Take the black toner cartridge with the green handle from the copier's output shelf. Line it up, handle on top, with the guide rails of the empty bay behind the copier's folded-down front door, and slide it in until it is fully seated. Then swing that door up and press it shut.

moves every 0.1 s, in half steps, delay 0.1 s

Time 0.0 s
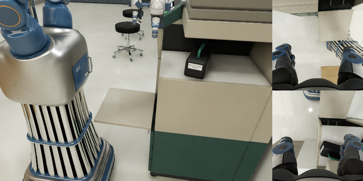C533 R522563470500600500514500599114t500428616i515570617m485570617e457484436 L501580576500600500486500401114t500572616i515429617m485429617e448473554

hold
R493498491 L499502488500502497500
R483494478 L499504473499504493500
R469486458 L499508450499508483500
R456482438 L496514427499510476500
R445478424 L499518402498514468500
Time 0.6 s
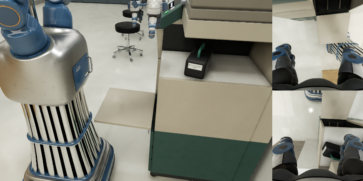C533 R516561462500600500514500599114t500428616i515570617m485570617e451478430 L501582566511599499481502402114t500572616i515429617m485429617e445470552

R439476416 L505520384499516463500
R437476414 L513522375500516462500
R437478414 L524522372500514462500
R439478413 L535520373500512462500
R439476413 L542518375500510462500
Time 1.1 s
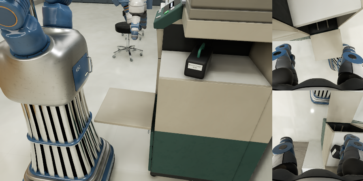C533 R500555438500600500514500599114t500428616i515570617m485570617e433467415 L506588532545589496469511405114t500572616i515429617m485429617e451469536

R439476416 L547518379501508463500
R439476416 L551518381503506465500
R437476414 L558516383506504465500
R437476414 L564516384507504467500e523556362
R437476414 L568516385506504469500e510562367
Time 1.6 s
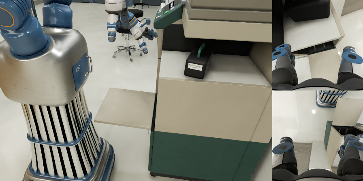C533 R483548414500600500514500599114t500428616i515570617m485570617e412462407 L521593500571570496470526408114t500572616i515429617m485429617e462480501

R437476414 L573514389508502471500
R439476416 L578512395509500470500
R439476416 L580510398509500473500
R437478414 L576510409509500475500
R437478414 L567508424507500479500
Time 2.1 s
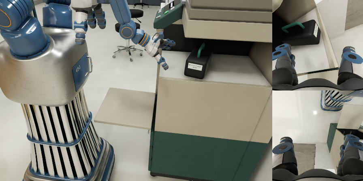C533 R466542390500600500514500599114t500428616i515570617m485570617e395460406 L542597472587550501477541411114t500572616i515429617m485429617e460500472

R441476419 L549506443506500485500
R446478425 L534504463504500489500
R456484441 L521502481
R471488460 L509502493
R483494478
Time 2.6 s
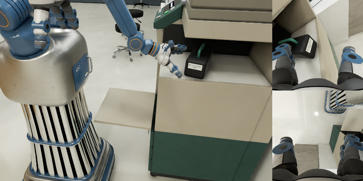C533 R453537372500600500514500599114t500428616i515570617m485570617e387460406 L551598463591542502481545413114t500572616i515429617m485429617e460510465

hold
hold
hold
hold
R500498500 L514502502
L530506502e510520500
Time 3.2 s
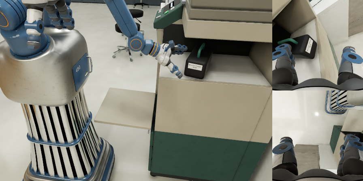C533 R452537371500600500514500599114t500428616i515570617m485570617e387460406 L552598463591542502481545413114t500572616i515429617m485429617e460510466

L548510503
L558512503502498499500
L559516504
L554518503500500500500
L534522504
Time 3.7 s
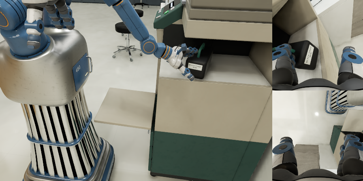C533 R452537371500600500514500599114t500428616i515570617m485570617e387460406 L567602464591542503482546413114t500572616i515429617m485429617e467521468

L512526503
L502524499
L500522500
hold
Lm495506503
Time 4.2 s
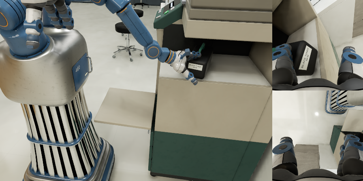C533 R452537371500600500514500599114t500428616i515570617m485570617e387460406 L568607464591541504482547413114t500572616i515429617m490424615e468526468

Lm493507504
L498508501m492508504
L497508502m492509505
L487510510497504502500m491510505
L475514517497506502500m490511505
L461514528494510502500m489510504
L450514537494512502500m487510504
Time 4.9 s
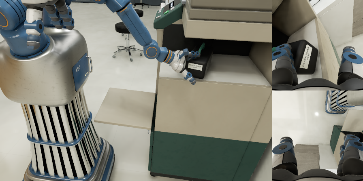C533 R452537371500600500514500599114t500428616i515570617m485570617e387460406 L566607466591541500479548415114t500572616i515429617m492428616e469522471

L445514541495512504500m486509503
L447514542494512505500m485508503e512470529
L448514544494514505500m484508503
L448514547494514505500m483508502
L451514551494512505500m482508502
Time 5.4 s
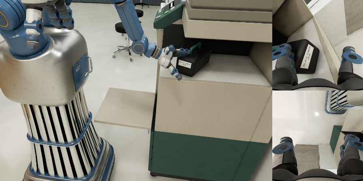C533 R452537371500600500514500599114t500428616i515570617m485570617e387460406 L553607476591540487467548419114t500572616i515429617m492430617e472514478

L454514552494512505500m481507502
L457516555495512507500m480507502
L459514555495512507500m479507502e521498539
L463514560492512506500m478507502e523500543
L464514561492512506500m478507501e525504544
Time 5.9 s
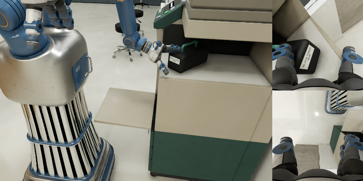C533 R452537371500600500514500599114t500428616i515570617m485570617e387460406 L542607488588540475456549425114t500572616i515429617m491429617e476511487

L467514564493512508500m477507501e524508547
L470516565493512508500m477507501
L471516566493512508500m476507501
L474514564493512508500m476507500
L477510559493510508500m475508500e519510546
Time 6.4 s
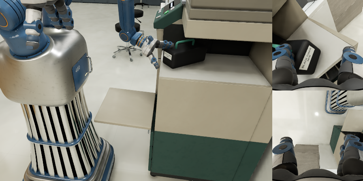C533 R452537371500600500514500599114t500428616i515570617m485570617e387460406 L535607503584540463446549432114t500572616i515429617m489428617e481513498

L481502550492508509500m477509501e513504536
L486488531m476508500e503486526
L491476517493498508500m478508500e494470515
R501500502 L483470514m481507499
L470468516m489506499
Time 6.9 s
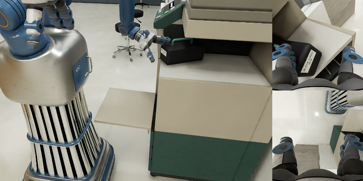C533 R452537371500600500514500599114t500428616i515570617m485570617e387460406 L532603511580542458441548435114t500572616i515429617m475431618e482510502

L467474516m497503500
L473482514m510497500
L483492508m514493500
L494498502m515493500
hold
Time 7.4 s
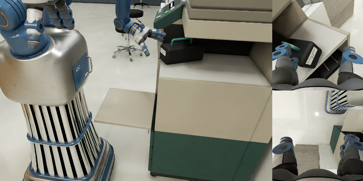C533 R452537371500600500514500599114t500428616i515570617m485570617e387460406 L525597515580542458441545434114t500572616i515429617m478432618e480504505

Lm505499499
hold
L500496497500494500500
L501492494500484503500
L501488492499474506500e479474471
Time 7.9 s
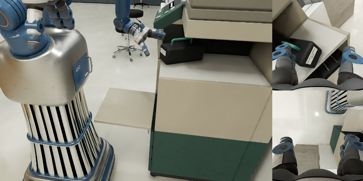C533 R452537371500600500514500599114t500428616i515570617m485570617e387460406 L525597515581543460443545431114t500572616i515429617m484430618e479502504

L500484487499466506500e469466461
L500478484499456506500e457456452
L500476484499448508500e447452445
L502474483497446512500
L502474483495446517500
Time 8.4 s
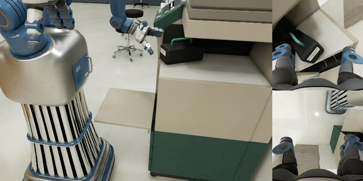C533 R452537371500600500514500599114t500428616i515570617m485570617e387460406 L526592511587548493471541414114t500572616i515429617m485430617e467490491

L503476488491448520500
L505480491484450525500
L508488501480454529500
L514496512474458531500
L520506525470462529500
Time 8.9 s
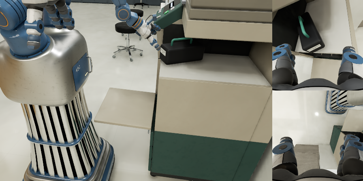C533 R452537371500600500514500599114t500428616i515570617m485570617e387460406 L527587509570568522506525403114t500572616i515429617m485430617e455481487

L523512533468466528500
L521514537470472524500
L518514532475478520500
L511512524483486514500
L508508517488492507500
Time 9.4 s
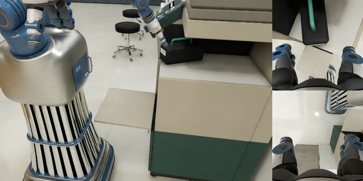C533 R452537371500600500514500599114t500428616i515570617m485570617e387460406 L533590517547587517530503405114t500572616i515429617m485430617e462482497

L503502508492496503500
L500500503498498501500
hold
hold
L507510502
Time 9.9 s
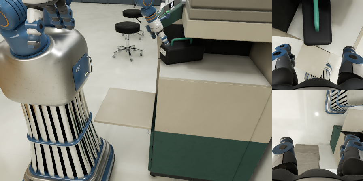C533 R452537371500600500514500599114t500428616i515570617m485570617e387460406 L534591519545588515533500405114t500572616i515429617m485430617e463482499

L515520503
L522528505
L525532506
L525532506
L521528507
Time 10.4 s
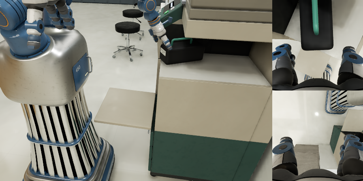C533 R452537371500600500514500599114t500428616i515570617m485570617e387460406 L539598520544588515533500405114t500572616i515429617m485430617e470489500

L517522505
L511516504
L507508502
hold
hold
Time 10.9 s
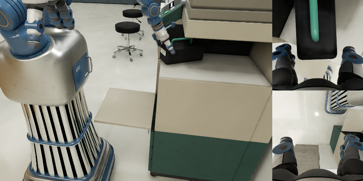C533 R452537371500600500514500599114t500428616i515570617m485570617e387460406 L543602521545588515533500405114t500572616i515429617m485430617e473493501

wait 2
Lt500498500i500503500m500503500
L500502500t500491500i500509500m500509500
Lt500488500i500512500m500512500
L498502501t500489500i500511500m500512500
Lt500489499i500510499m500505500
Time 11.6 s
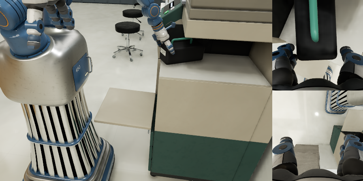C533 R452537371500600500514500599114t500428616i515570617m485570617e387460406 L543603521545588515533500405099t500562616i515440618m485440617e473493501

L499502498t500496500i500501500m500501500
Lt500492502i500505501m500506501
L497500500500502500500t500486503i500512503m500513502
L487502503500506500500t500484502i500515502m500516502
L474502505498514501500t500482501i500517501m500518501
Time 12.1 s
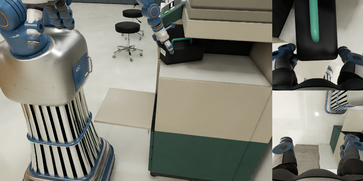C533 R452537371500600500514500599114t500428616i515570617m485570617e387460406 L542603521545588515531500405095t500559616i516441618m485441617e473492503

L459502507498522501500i499517501
L448502508500528500500
L442502507500532500500
L439500507498534501500
L442500507498534501500
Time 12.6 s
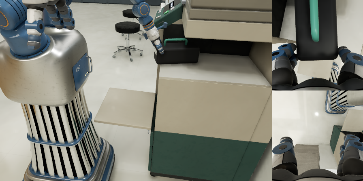C533 R452537371500600500514500599114t500428616i515570617m485570617e387460406 L529603523547588503505500400094t500558616i516441618m486441617e470485526

L447500507500530500500
L455498505500524500500
L468498502498518501500
L483498501
hold
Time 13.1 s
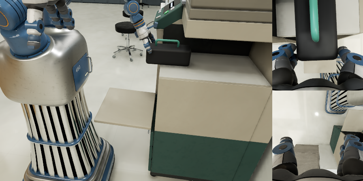C533 R452537371500600500514500599114t500428616i515570617m485570617e387460406 L520603525547588494486500401094t500558616i516441618m485441617e467483538

hold
hold
hold
hold
Lt500491501i499508501m499509501
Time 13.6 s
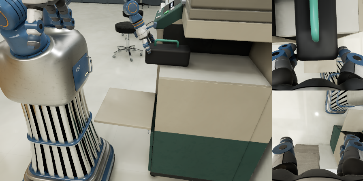C533 R452537371500600500514500599114t500428616i515570617m485570617e387460406 L519603524547588493486500401095t500559616i516441618m485441617e467483538

Lt500499500i500501500m500501500
L500496500t500501500i500499500m500499500
L500494500t500501500i500498500m500498500
L501482502500500503500t500502500i500498500m500498500
L506472501501500504500t500502500i500498500m500498500
L525472496502500509500t500509500i500492500m500493500
L549478492503500513500t500511500i500494501m500492501
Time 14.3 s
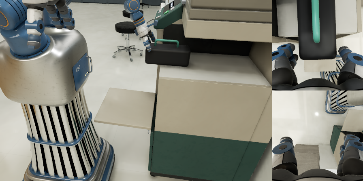C533 R452537371500600500514500599114t500428616i515570617m485570617e387460406 L521599525544589494486500401102t500562616i515438617m485438617e465480535

L570488485502500516500
L580498482501500514500i500497500m500497500
L571510487501500512500t500501500
L554522491502500509500e536546474
L533526494502500506500
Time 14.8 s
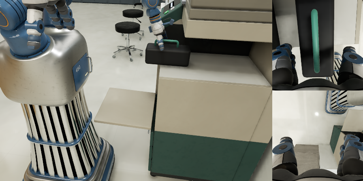C533 R452537371500600500514500599114t500428616i515570617m485570617e387460406 L539598521532594495486500401114t500572615i515430618m485430618e473489521

L516522498
L506512501
hold
L500500500
hold
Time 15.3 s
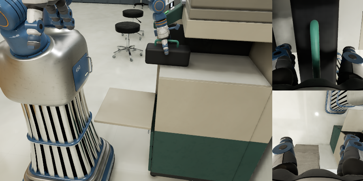C533 R452537371500600500514500599114t500428616i515570617m485570617e387460406 L543602521531595496486500401114t500572616i515430618m485430617e475492520

Lt500498500i500503500m500503500
Lt500492500i500508500m500508500
L500500500t500488500i500511500m500512500
L500502500t500489500i500510500m500511500
Lt500489499i500510499m500511499
L499502498t500496500i500499500m500499500
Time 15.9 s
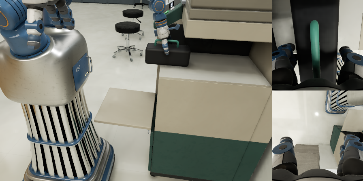C533 R452537371500600500514500599114t500428616i515570617m485570617e387460406 L543603521531595496486500401098t500561616i516440618m485440617e476492520

Lt500495502i500503501m500504501
L497500500t500488503i500509502m500510502
L500502503t500484502i500515502m500516502
hold
Lt500483501i499516501m500517501
hold
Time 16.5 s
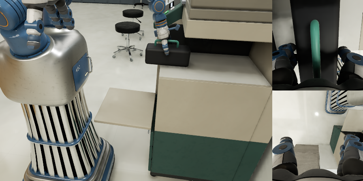C533 R452537371500600500514500599114t500428616i515570617m485570617e387460406 L543603520531595496486500401095t500558617i516441618m485441618e476493520

hold
L495490504m499516501
L485476504
L467468503
L442468505
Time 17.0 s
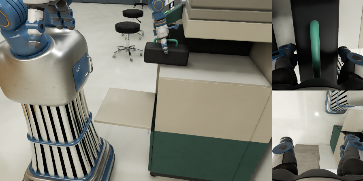C533 R453537371500600500514500599114t500428616i515570617m485570617e387460406 L541601521530595496486500401095t500559617i515441618m484441617e474491520

L421474509
L409484513
L406494516
L404496514i501515501m501516501
L404496514
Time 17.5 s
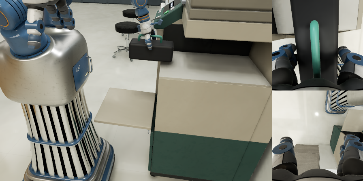C533 R452537371500600500514500599114t500428616i515570617m485570617e387460406 L516597524531595496486500401095t500559617i514441618m484441617e463477528

L406496513
L416496513
L427496511
L448496508
L465496504
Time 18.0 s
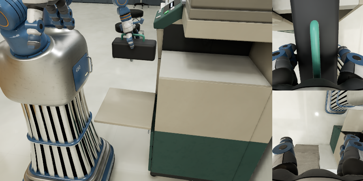C533 R452537371500600500514500599114t500428616i515570617m485570617e387460406 L495597527531595496486500401095t500559617i515441618m484441617e455472535

L483496501
hold
L498496501
hold
hold
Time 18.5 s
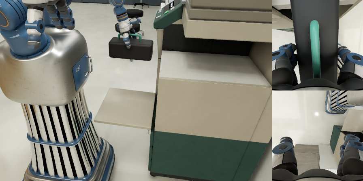C533 R452537371500600500514500599114t500428616i515570617m485570617e387460406 L493597527531595496486500401095t500559617i515441618m484441617e454471536

R497504500 L497500500
R499512498e500514500 L497508500e496510498
R500524500e500526500 L498520501e493522498
R498532501e499536498 L500528500e493530498
R498538501e499538498 L500534500i502515501m502516501e497536500
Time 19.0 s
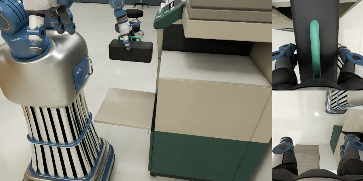C533 R452542371500600500514500599114t500428616i515570617m485570617e387465406 L493602527531595496486500401095t500559617i515441618m484441617e455476536

R499546498e502540499 L497542500e504542502
R499548498e504540499 L497544500e505544503
R500542500e501540502 L500538500e498540501
R498542501e500542500 L500536500e497538500
R497542500e500540500 L497536500e497538500
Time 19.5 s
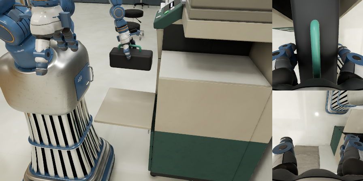C533 R452554371500600500514500599114t500428616i515570617m485570617e388476406 L493615527531595496486500401095t500559617i516441618m485441617e456489536

R497538500e500540500 L497534500e494536499
R499538498e500540500 L500536500e494536499
R500540500e500542500 L500538500e497540500
R498540501e500542500 L497536500e494538499
R498540501e500542500 L497534500e494536499
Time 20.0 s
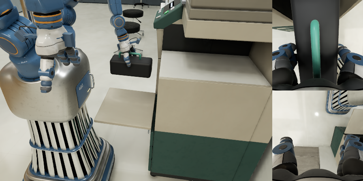C533 R452565371500600500514500599114t500428616i515570617m485570617e388485406 L493626527531595496486500401095t500559617i516441618m485441617e456498536

R497538500e500540500 L498534501e494536499
R499540498e500540500 L500536500e497538500
R500542500e500540500 L500538500e497538500
R500540500e500542500 L497534500e494536499
R497538500e500542500 L497534500e493536501
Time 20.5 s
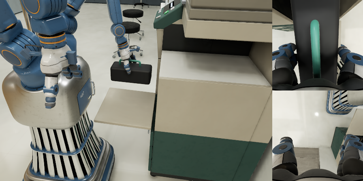C533 R452577371500600500514500599114t500428616i515570617m485570617e388499406 L493638527531595496486500401095t500559617i516441618m485441617e456511536

R497540500e500542500 L497536500e496538501
R500540500e500542500 L500536500e497538500
R500540500e500540500 L500536500m500517501e496538498
R497542500e500540500 L498536501e497538500
R497540500e500540500 L497536500e496538501
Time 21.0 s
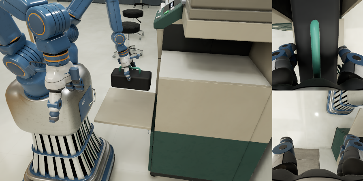C533 R452589371500600500514500599114t500428616i515570617m485570617e388510406 L493649527531595496486500401095t500559617i516441618m485441617e456523536

R500540500e500542500 L497536500e496538501
R500536500e500542500 L498532501e492534499
R500528500e496540501 L498524501e485528497
R497518500e496530501 L499514498e486518496
R497510500e498514501 L499504498e496512498
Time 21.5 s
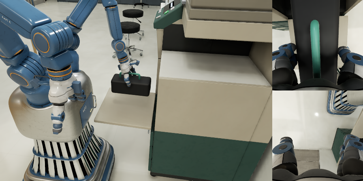C533 R452597371500600500514500599114t500428616i515570617m485570617e387521406 L493658527531595496486500401095t500559617i516441618m485441617e454532536

Re500502500 L500498500e501504502
Le500504500
hold
hold
L497498500
L498510501
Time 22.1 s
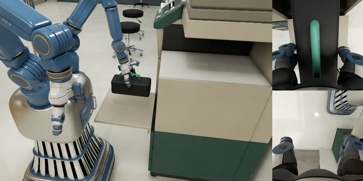C533 R452598371500600500514500599114t500428616i515570617m485570617e387521406 L493658527531595496486500401095t500559617i516441618m485441617e455532536

L501524502
L504544502
L507558502
L517564499
L529562498
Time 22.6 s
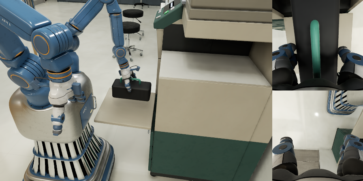C533 R452598371500600500514500599114t500428616i515570617m485570617e387521406 L494670528530595496486500401095t500559617i516441618m485441617e467544539

L539550495
L542536495
L536520494
L526508497
L513500497
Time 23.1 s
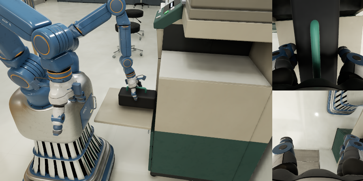C533 R452598371500600500514500599114t500428616i515570617m485570617e387521406 L505682526530595496486500401095t500559617i516441618m485441617e475555537

hold
hold
L498494501
hold
hold
